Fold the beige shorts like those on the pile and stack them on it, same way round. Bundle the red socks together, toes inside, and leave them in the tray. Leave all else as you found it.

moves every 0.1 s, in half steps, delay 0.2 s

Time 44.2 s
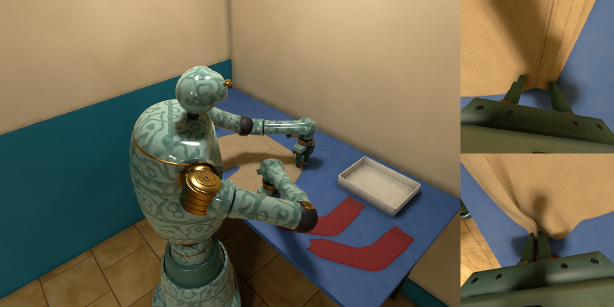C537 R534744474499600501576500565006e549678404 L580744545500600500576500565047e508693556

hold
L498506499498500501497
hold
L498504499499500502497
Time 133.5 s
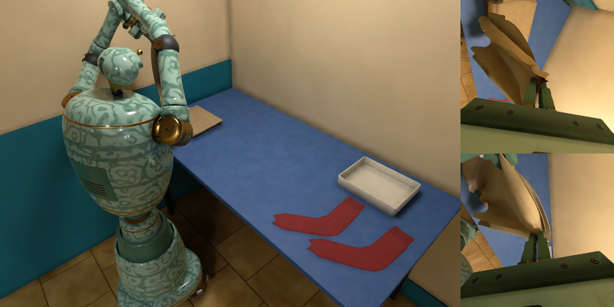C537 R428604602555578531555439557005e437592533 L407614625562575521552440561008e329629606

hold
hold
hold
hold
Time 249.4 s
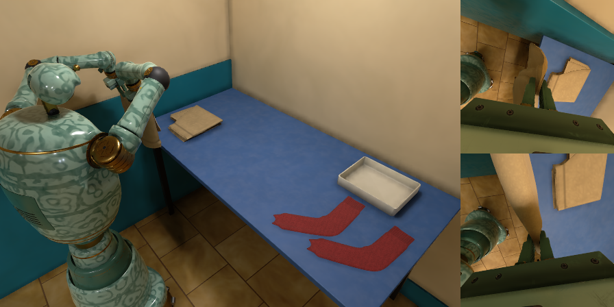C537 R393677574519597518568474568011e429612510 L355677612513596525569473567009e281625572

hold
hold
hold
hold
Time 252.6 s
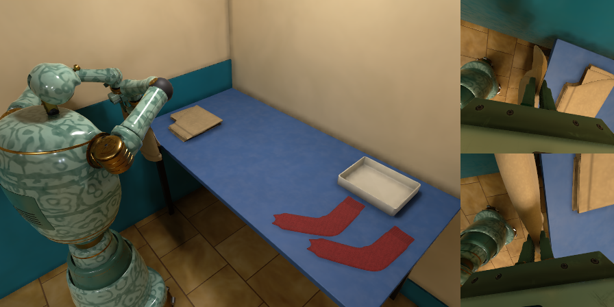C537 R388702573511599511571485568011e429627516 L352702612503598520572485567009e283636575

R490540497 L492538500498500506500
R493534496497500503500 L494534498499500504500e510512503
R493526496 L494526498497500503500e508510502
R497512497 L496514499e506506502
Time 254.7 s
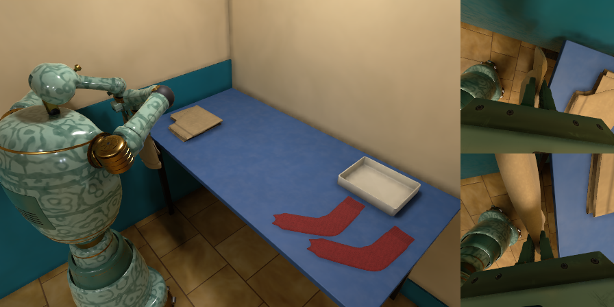C537 R387713573508599507573490568011e430635520 L351713613498599517573489568009e287641577

B511495500
B513494500
B514494500
B515493500
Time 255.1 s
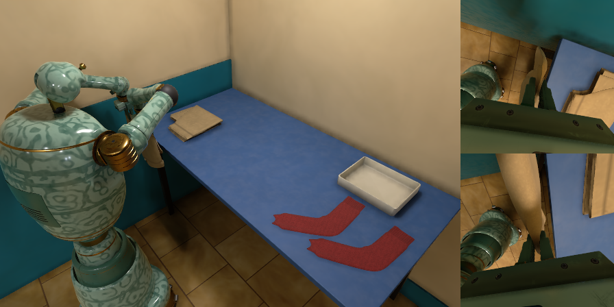C537 R390713576507599507573490568011e433635522 L354713615499599517573489568009e289641579

B517492500
B518492500
B519492500
B520491500
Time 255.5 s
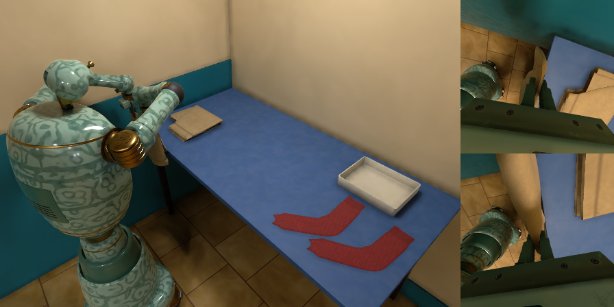C537 R395713580507599507573490568011e438635526 L360713620499599517573489568009e295641584

B521490500
B522490500
B523489500
B524489500
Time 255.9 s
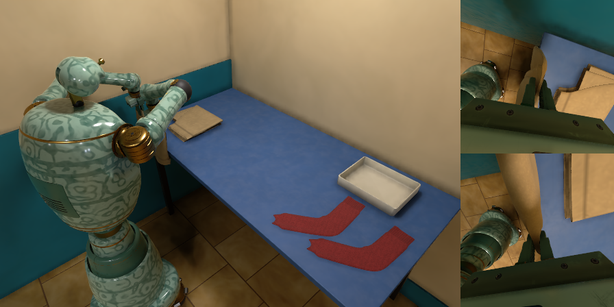C537 R403713586507599507573490568011e445635532 L367713626498599517573489568009e302641589

B525489500
B525489500
R500498500 B525489500
B525489500
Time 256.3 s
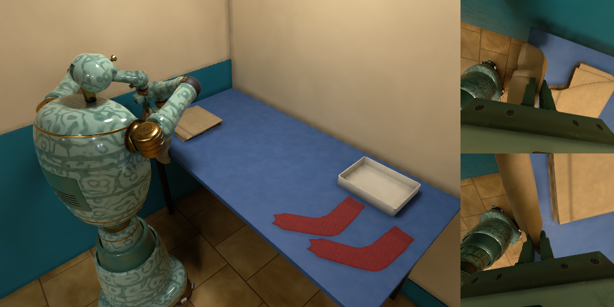C537 R411713594507599507573490568011e453635539 L375713633498599517573490568009e310641597

B525488500
B525488500
B525489500
B525489500
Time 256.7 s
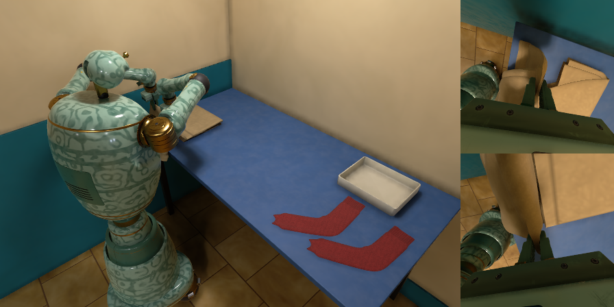C537 R421713602507599507573490568011e464635549 L385713642498599517573490568009e321641606

B524489500
B524489500
B523490500
B522490500
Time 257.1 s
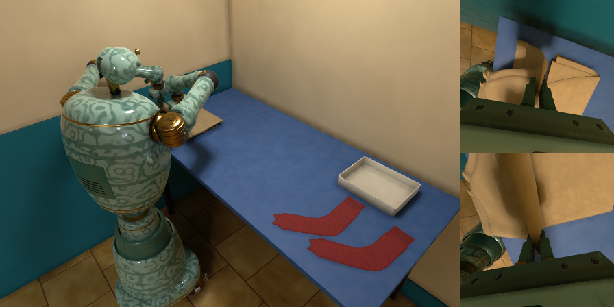C537 R430713610507599507573490568011e473635556 L394713649498599517573490568009e329641613

B521490500
B520491500
B519492500
B518492500
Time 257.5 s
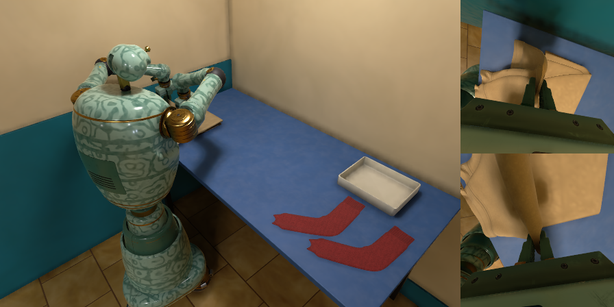C537 R436713615507599507573490568011e478635561 L400713655498599517573490568009e335641618

B517492500
B516493500
B514494500
B512494500
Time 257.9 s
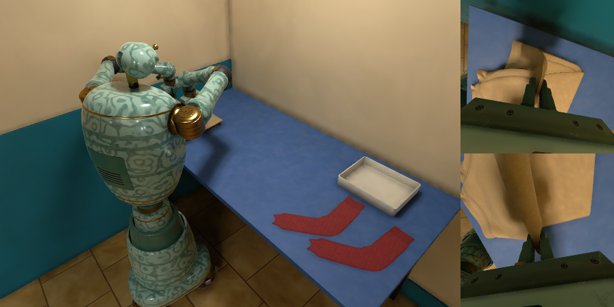C537 R443713621507600507573490568011e486635568 L407713661498599517573490568009e343641625

B511495500
B509496500
B507497500
B506497500
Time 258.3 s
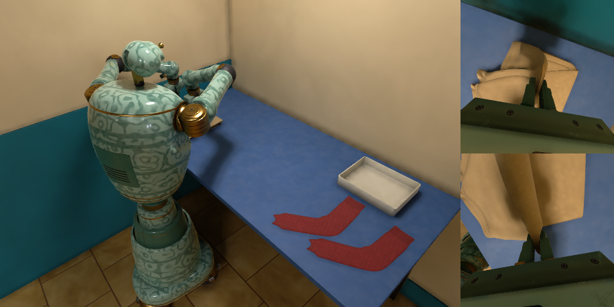C537 R447713624507599507573490568011e489635570 L411713664498599517573490568009e346641627

B504498500
hold
hold
hold
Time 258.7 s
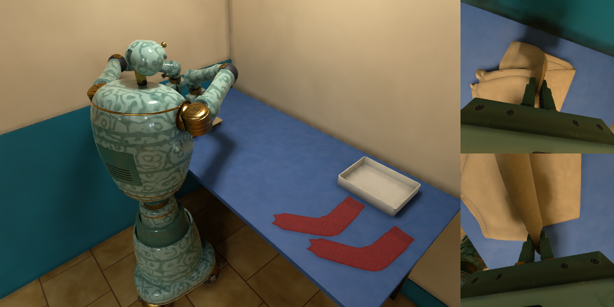C537 R448713626507600507573490568011e491635572 L413713665498599517573490568009e348641629

hold
hold
R505504504 L505502504
R508508507 L508508507
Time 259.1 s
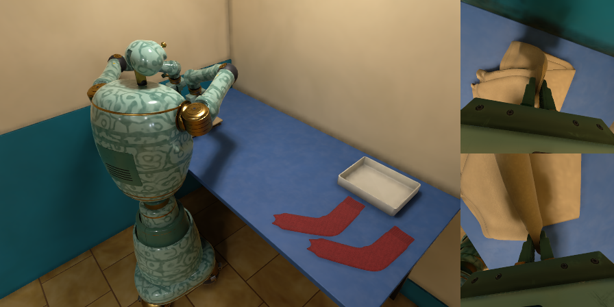C537 R448713626507599507573490568011e491635572 L412713665498599517573490568009e348641629

R513512512 L513512512
R516514515 L516514515
R518516516 L518516516
R520516517 L519516518
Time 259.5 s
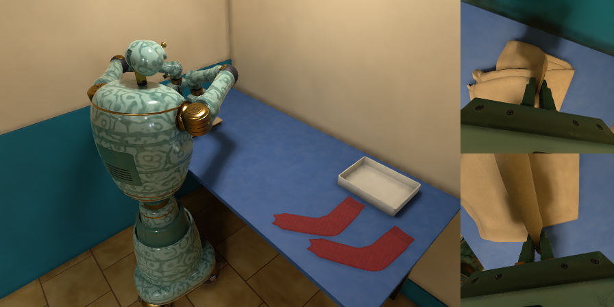C537 R451715628507600507573490568011e491638572 L415715668498599517573490568009e352643630

R519518518 L519518520
R521520521500500500500 L521520521
R523522522 L523522522499500502500
R523522522 L523522522
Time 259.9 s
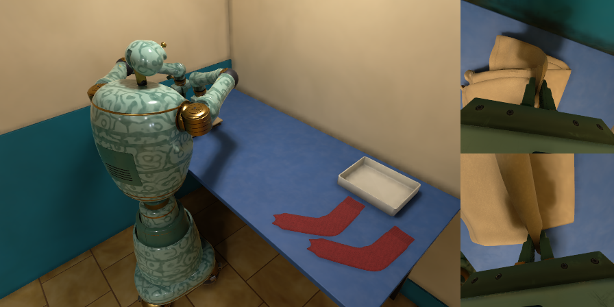C537 R455719632507600506573491568011e491642573 L419720672498599517573490568009e358647630

R523520522 L523520522
R521520521500500500500 L521518521
R519520518 L519520520
R519518518 L519518518502502501500
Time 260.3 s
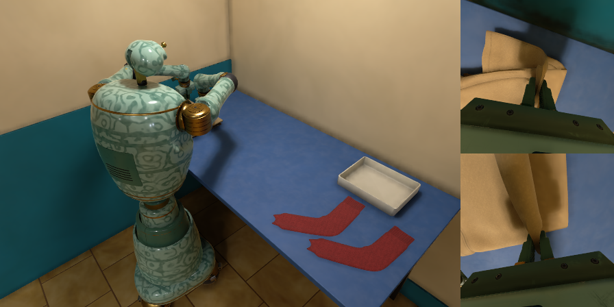C537 R459724636507600506573491568011e491646574 L424724676497599516573491568009e365651629

R518516518 L520516517
R516514515 L518514516
R515514513 L514514515
R512510510 L511510512
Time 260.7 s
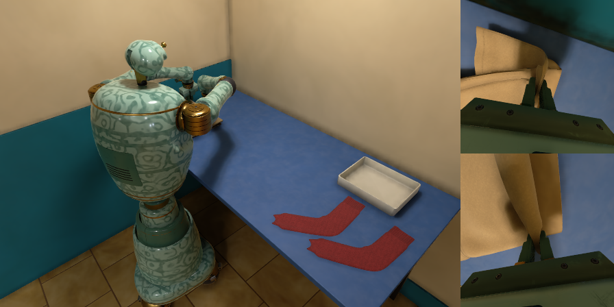C537 R463728640507600506573491568011e489651574 L428728680497599516574491567009e373655627

R506506506500502500500
hold
L500498500
R501498498
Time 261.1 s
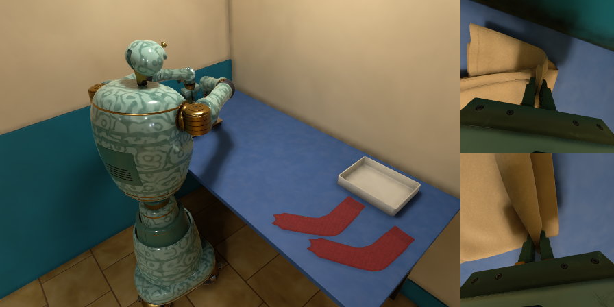C537 R465730642506600506573491567011e487654575 L429730682497599517574491567009e379658625

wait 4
R500500500
hold
R500500500
hold
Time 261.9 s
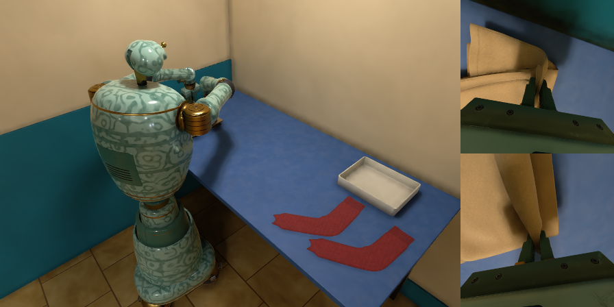C537 R465730642507600506573491567011e487654575 L430730682497599517574491567009e379659625

hold
R500500500500500500529 L500500500500500500531
hold
hold
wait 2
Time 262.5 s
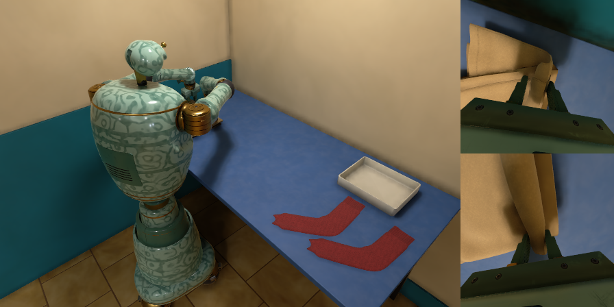C537 R465730642506600505573492567040e487655575 L430730682497599516574491567040e379659625

hold
R500498500
R504496501502500499500 L504496501501500498500
R507496504503500497500 L507496504503500497500
R510494507506500495500 L510496507503500497500
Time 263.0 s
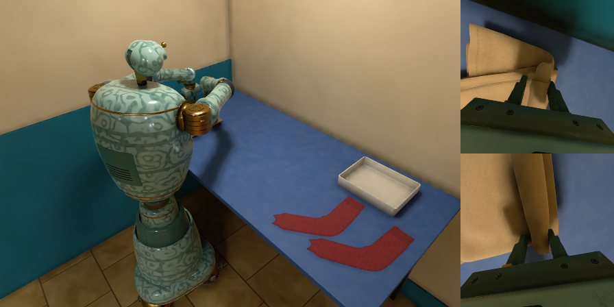C537 R465730642507600506573491567040e487654575 L430730682497599517574491567040e379659625

R510494509506498495500 L512496510504500495500
R514496510506500495500 L514496510506500494500
R515498511506500494500 L513498512506500494500
R515498513506500494500 L515498513506502494500
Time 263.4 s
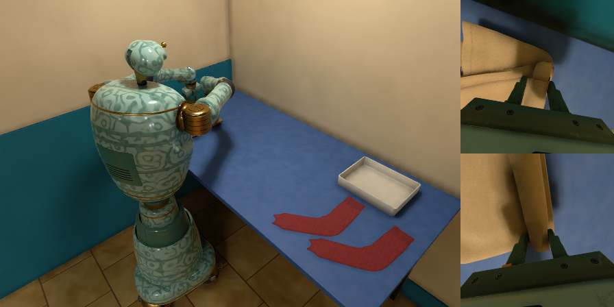C537 R468729644509599509573487567040e487654575 L432729684501598519573487567040e381659625

R515498513506500494500 L517498514506502494500
R515498513507500492500 L515498513508500494500
R515498513509500492500 L515500513509500492500
R515498513509500492500 L514500515507500492500
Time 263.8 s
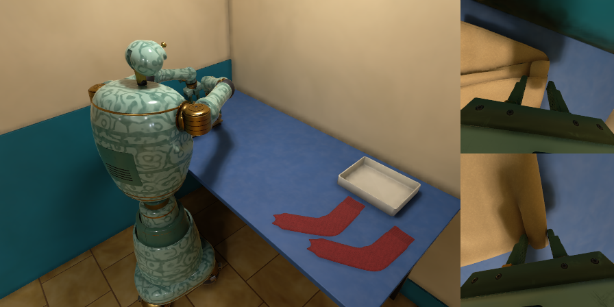C537 R470729647513598513572481567040e487654575 L435729687505597522573481565040e382660624

R515500513506500494500 L515500513506500494500
R513502512506500495500 L514500510506500494500
R512502510506500495500 L512500510506502495500
R510500507504500495500e493494502 L508500509506502495500
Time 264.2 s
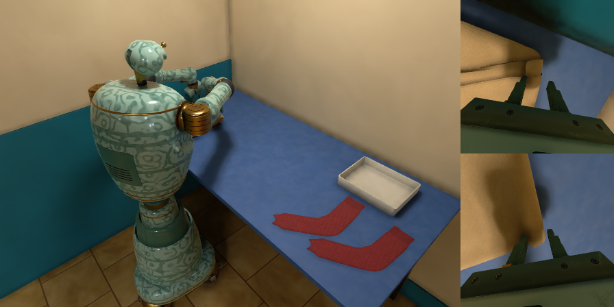C537 R474729650519596518571474565040e486654575 L438729690510596528572474564040e384661623

R508500507504500495500 L509500505
L503500503503500497500
hold
R500498500
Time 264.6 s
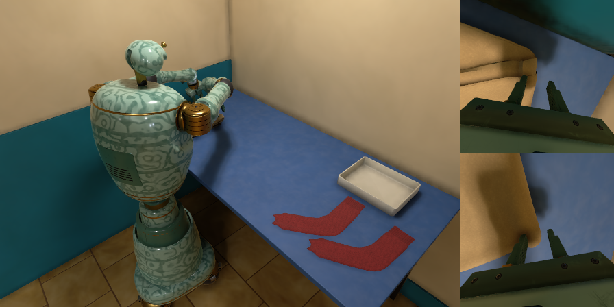C537 R476729652522595521570469565040e485654575 L440729691513594530572470563040e385662622

L500498500
hold
hold
hold
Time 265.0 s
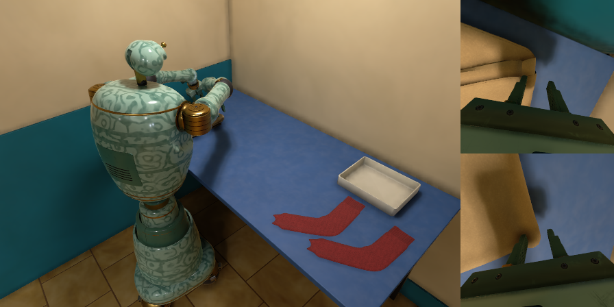C537 R476729652522595521570469565040e485654575 L440729692514594531572469563040e385662622

hold
R496482493 L495482494499500502500
R491464487499502502500 L493464488498500501500
R489450482498502501500 L489448482498500501500e460454521
R486448477498502501500 L484446478497502503500
